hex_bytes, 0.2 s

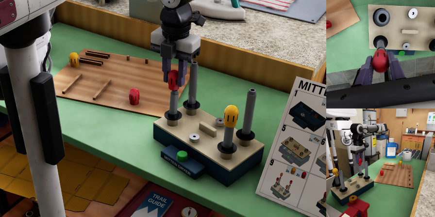R 39 571 974, 0 100 0, 86 0 -51, 30. Base. Camera 768, 1 56 83, 100 -2 0

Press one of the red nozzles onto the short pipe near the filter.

800801877800800800FFF800800800
